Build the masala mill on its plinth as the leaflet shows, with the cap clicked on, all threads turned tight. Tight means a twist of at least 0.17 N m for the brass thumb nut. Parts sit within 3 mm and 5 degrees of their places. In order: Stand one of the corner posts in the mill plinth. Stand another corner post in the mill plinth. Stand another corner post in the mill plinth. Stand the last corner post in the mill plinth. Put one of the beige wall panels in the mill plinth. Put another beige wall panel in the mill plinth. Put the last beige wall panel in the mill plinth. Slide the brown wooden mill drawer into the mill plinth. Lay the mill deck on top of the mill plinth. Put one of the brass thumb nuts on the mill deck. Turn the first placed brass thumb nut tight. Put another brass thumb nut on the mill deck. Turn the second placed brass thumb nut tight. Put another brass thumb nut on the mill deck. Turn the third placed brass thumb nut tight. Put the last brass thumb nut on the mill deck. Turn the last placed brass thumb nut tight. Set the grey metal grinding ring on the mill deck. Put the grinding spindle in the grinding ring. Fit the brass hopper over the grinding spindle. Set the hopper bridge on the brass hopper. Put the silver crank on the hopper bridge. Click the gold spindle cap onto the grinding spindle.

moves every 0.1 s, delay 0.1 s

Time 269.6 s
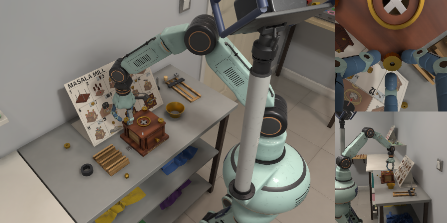C544 R459734483500600500475499403032t500476646i521512646m479512647e530623466

R501500499501442500500
R501500499500443499500
R501500500500447499500
R501500500500452500500t500504500i496497500m505498500
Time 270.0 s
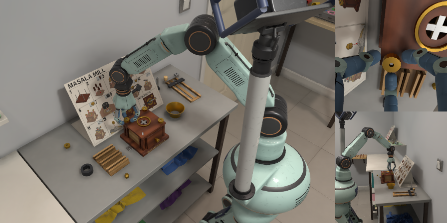C544 R460734483500600500557500418032t500476646i521512646m479512647e530623466

R501500500500461500500
R500500500500472500500t500504500m505498500
R500500500500484500500t500504500i496498500m505497500
Rt500504500i499500500m505497500
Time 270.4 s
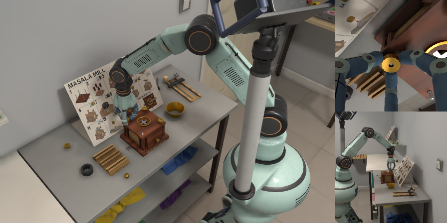C544 R460734483500600500590500457024t500480646i518510647m484510647e530622466

Rt500499500m501499499
Rt500503498i494496497m506497496
R500501500500502500500t500507497i490493495m510494494
R499501500500511500500t500508497
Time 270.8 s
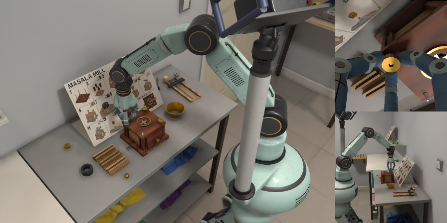C544 R460734483500600500591500458021t500481646i517510646m485509646e530622466

R499500500500522500500
R499500500500534500500
R499500501500543501500i490495495
R499500501500550501500t500507497i489494495m509492495
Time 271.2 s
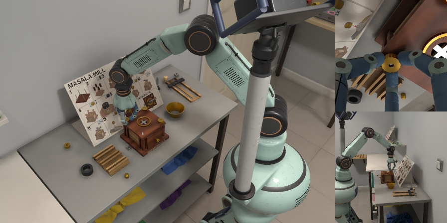C544 R460734483500600500568500427020t500482646i517509646m486510646e530623466

R499500501500556500500t500508496i487493494m510491494
R499500501500558500500t500509496i486493493m511490493
R499500502500558500500
R499500502500557500500
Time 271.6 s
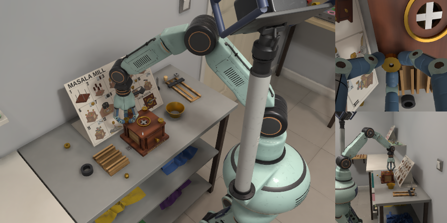C544 R460734483500600500491500400020t500482646i516509646m486509646e529623466

R499500502500558500500
R500500502500558501500
R500500502500558501500
R500500502500558500500
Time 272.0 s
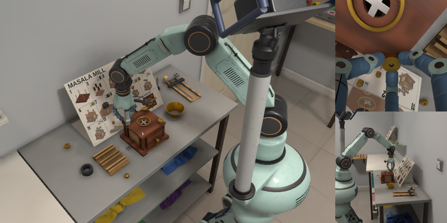C544 R459734483500600500418500442019t500482646i517509646m487509646e530623466

R501500502500559500500
R501500502500558500500
R501500502500558501500m509490494
R501500502500558501500
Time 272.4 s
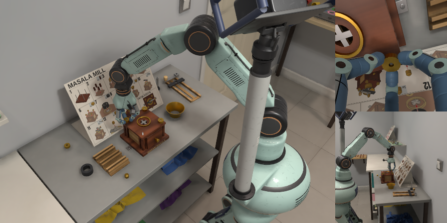C544 R460734484500600500403500525019t500482646i517509646m487509646e530623466

R502500501500558500500
R502500501500558500500
R502500500500559500500
R501500500500558500500
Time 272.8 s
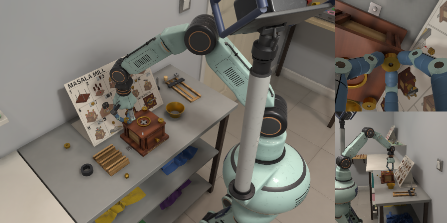C544 R460734484500600500458500591019t500481646i517508646m487508646e530622466

R501500500500558500500
R501500499500558500500
R501500499500557500500
R500500499500558500500t500511495
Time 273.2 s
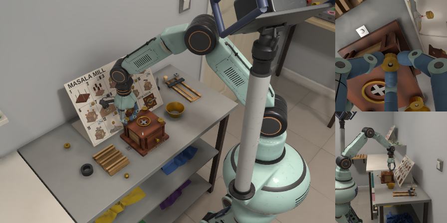C544 R460734483500600500542500591019t500481646i516509646m486508646e530622466

R500500499501557500500
R500500499501554500500
R500500499500548501500t500508496i490495495m507493496
R499500500500539501500t500503499i497498499m502498499
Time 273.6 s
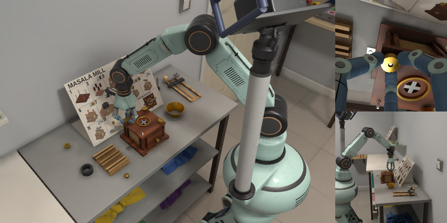C544 R460735483500600500595500530019t500481646i516509646m486508646e530622466

R499500500500527500500t500499500i501500500m499500500
R500500500500505500500t500497500i503502500m498501500
R500501500500484500500t500496500i503502500m497501500
R500500500500467500500
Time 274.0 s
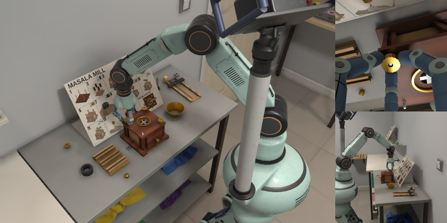C544 R460734483499600500600501506024t500479646i518510646m484509646e530622466

R500500500500456499500t500499500m497502500
R501500501500448499500i501501500m497502500
R501500501500444500500t500499500
R501499501500443500500m498501500
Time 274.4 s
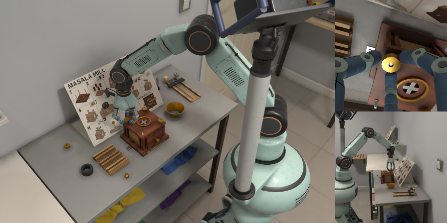C544 R460735483500600500573500568029t500477646i520511646m481511646e530622466

R500499501500442500500
R499500501500442500500
R499500502500442500500
R500500501500443500500
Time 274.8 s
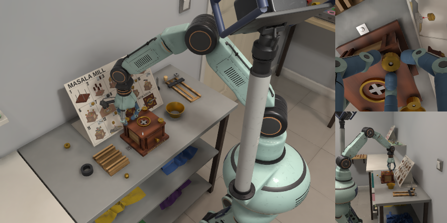C544 R460734484500600500495500600031t500476646i520512646m479512646e530622466

R500500501500442499500
R499500501500442499500
R498500500500442500500
R499500500500442500500
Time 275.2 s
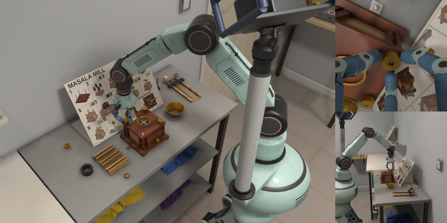C544 R460734484500600500420500560031t500476646i520512646m479512646e530623466

R500500500500442500500
R499500500500442499500
R499500499500442499500
R499500499500442500500
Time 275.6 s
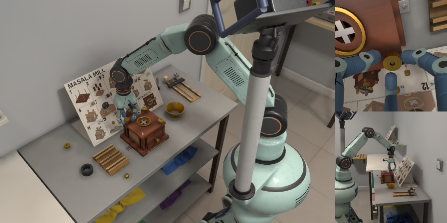C544 R459734484500600500402500478031t500476646i520512646m479512646e529623466

R500500499500442500500
R500500499500442500500
R500501499500442500500
R500501499500443500500
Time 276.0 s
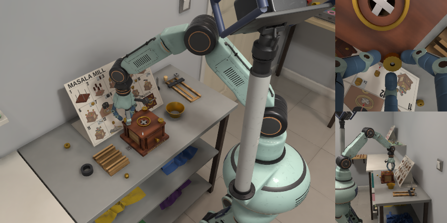C544 R459734484500600500445500416031t500476646i520512646m479512646e530623466

R500500499501442500500
R500500499501442500500
R501500499500442499500
R501501499500447499500
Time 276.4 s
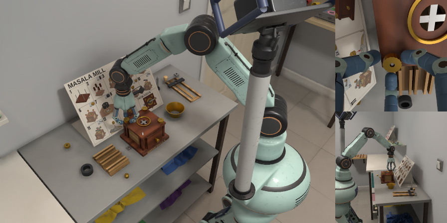C544 R459734483500600500539500408031t500476646i520512646m479512646e529623466

R501500500500452500500t500504500i496498500m504498500
R501500500500461500500
R500500500500472500500t500504500i496498500m504498500
R500500500500485500500t500504500i496497500m504498500
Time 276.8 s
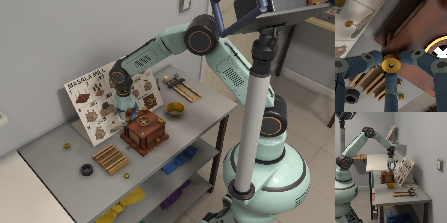C544 R460735483500600500584500446026t500479646i518511647m482511646e530623466

R500500500500495500500t500499500i500499500m504498500
Rm504498500
Rt500503499i496497498m503498498
R500500500500502500500t500508497i490494495m508495495
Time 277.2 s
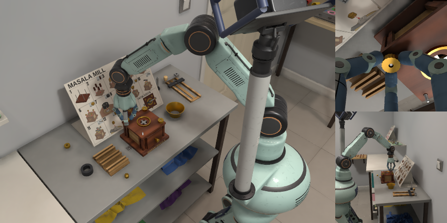C544 R460735483500600500591500459023t500479646i517510647m485509647e530623466

R499500500500511500500
R499500500500522500500t500508497i489494495m510495495
R499499500500534501500t500509496i487493493m511493494
R499499501500543501500t500510496i485492492m512493493
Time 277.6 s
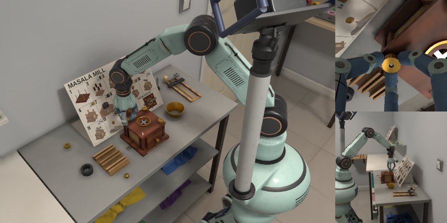C544 R460735483500600500579500439020t500481646i516509646m486509646e530623466

R499499501500551500500t500511496i484491492m513492493
R499499501500556500500t500512495i483490491m515491492
R499500501500557500500t500513494i481489489m517490490
R499500501500558500500i480489488
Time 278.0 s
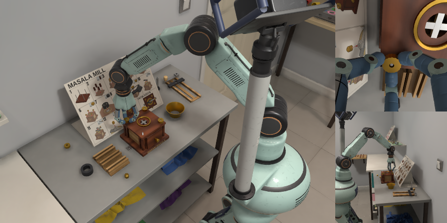C544 R459735483500600500513500401019t500482646i516510647m486509646e529623466

R500499502500558500500
R500499502500559501500i479489488
R500500502500559501500
R500500502500558500500
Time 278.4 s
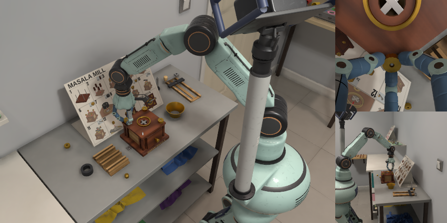C544 R459735483500600500432500427019t500482646i516510646m486508646e529623466

R500499502500557500500
R500499502500558501500
R501500502500559501500
R501500501500558500500
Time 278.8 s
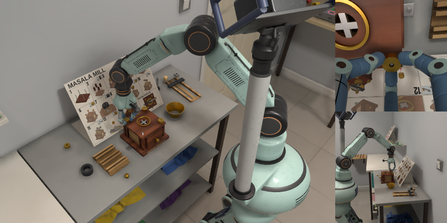C544 R460735484500600500400500505019t500482646i516509646m487508646e530623466

R501499501500557500500
R501500501500558500500
R501500501500558501500t500514493m516492491
R501499501500558501500
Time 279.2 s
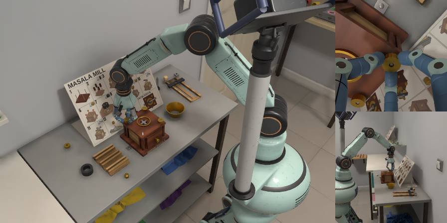C544 R460735484500600500439500579019t500482646i516509646m486507646e530623466

R501500500500558500500
R501500500500558500500
R501499500500559500500
R500500500500557500500
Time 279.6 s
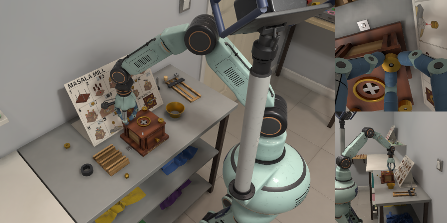C544 R460735483500600500522500598019t500482646i516509646m486507646e530622466

R500500500500558500500
R500499500500557500500
R500500500500554500500m517494490
R500500500500548500500t500511495i484492492m513495493
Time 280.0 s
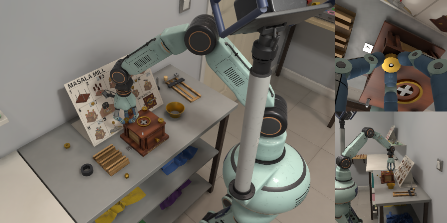C544 R460735483500600500588500547019t500482646i515509646m486507646e530623466

R500500500500539500500t500504499i495497498m505498498
R500500500500527500500t500499500i501500500m499500500
R501500500500505500500t500497500i503501500m498501500
R501500500501484500500t500496500i503502500m497502500
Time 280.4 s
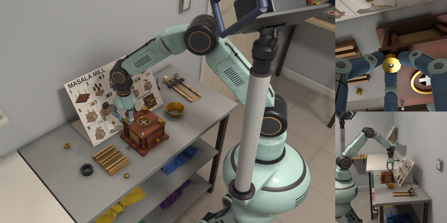C544 R460735483500600500600500500022t500480647i517510647m484508646e530622466

R501500501501467500500
R500499501500456500500
R500499501500448499500i502501500m497502500
R501500501500444499500
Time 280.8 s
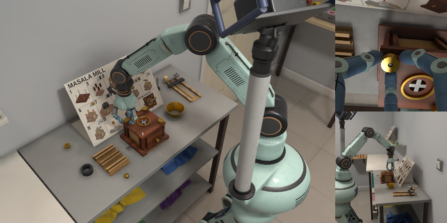C544 R460735483500600500586500551028t500477647i519512647m482510646e530622466

R500500501500442500500
R500500501500442500500
R500500501500443500500t500499500
R500500501500442499500
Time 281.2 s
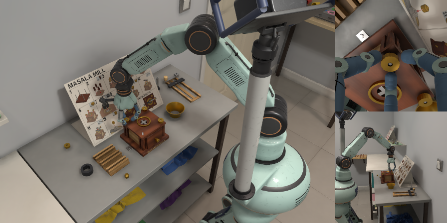C544 R460735484500600500517500599031t500477647i521512647m480511646e530622466

R499499501500442499500
R499500501500443500500
R499500501500442500500
R499500500500441500500
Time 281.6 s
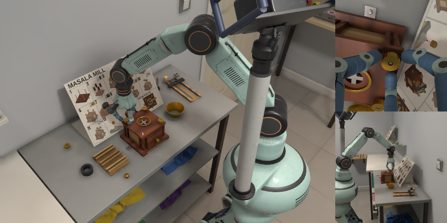C544 R460735484500600500436500577032t500476647i521512647m480512646e530622466

R499500500500441499500
R499500500500443499500
R499500499500443500500
R499500499500442500500
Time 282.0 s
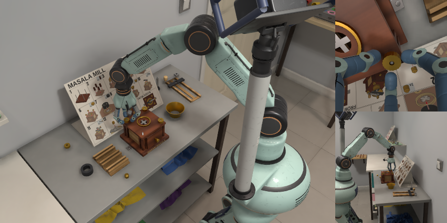C544 R460734484500600500400500500032t500476647i521512647m480512646e530623466

R499500499500441499500
R500500499500441499500
R500501499500443500500
R500500499500442500500
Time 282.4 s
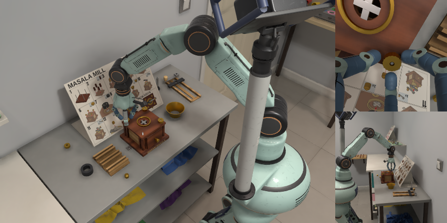C544 R459734484500600500436500423032t500476647i521512647m480512646e529623466

R500500499500442500500
R500500499500443500500
R501501499500442500500
R501500499500442500500
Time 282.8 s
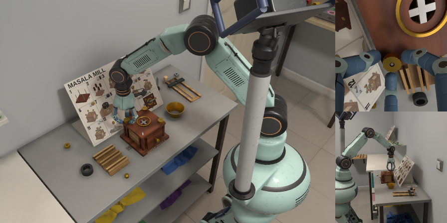C544 R459735483500600500518500402032t500476647i521512647m480512646e529623466

R501500500501446500500
R500500500501452500500t500505500i495497500m504498500
R500500500500461500500
R500500500500472500500t500505500
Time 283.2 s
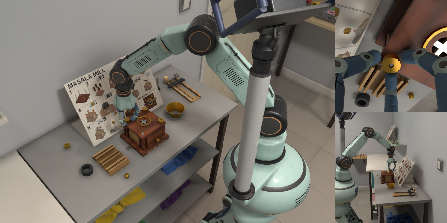C544 R460735483500600500577500436030t500477647i520512647m480511646e530623466

R501500500500485500500t500505500i495497500m504498500
Rt500505500i500499499m504498500
Rt500500499i500499499m504498500
Rt500506497i492495496m506496497
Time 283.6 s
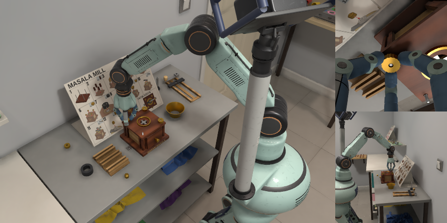C544 R460735483500600500591500458022t500481648i516510647m484509647e530622466

R500501500500502500500t500511495i485491493m512493493
R499500500500511500500t500512494i485490492m513493492
R499500500500522500500t500512495i486491493m512493493
R499500500500534500500
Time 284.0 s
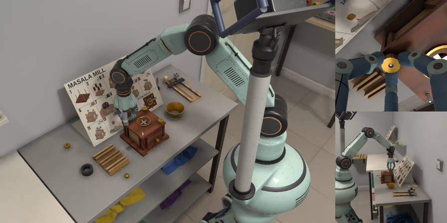C544 R460735483500600500585500448019t500482646i515509646m486509646e530623466

R499499501500544500500m511492494
R499500501500552500500i485491492m512491493
R499500501500556500500t500513494i483489491m514489492
R499500501500559501500t500514493i481488489m515488490
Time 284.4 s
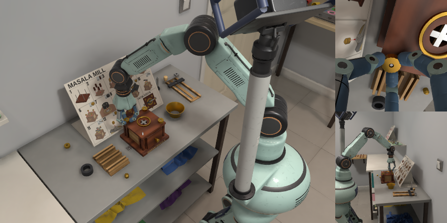C544 R460735483500600500533500405019t500483646i515510647m486510646e529623466

R499500502500559501500t500515492i480487488m516488489
R499499502500559500500
R499499502500559500500t500515493
R500499502500559501500
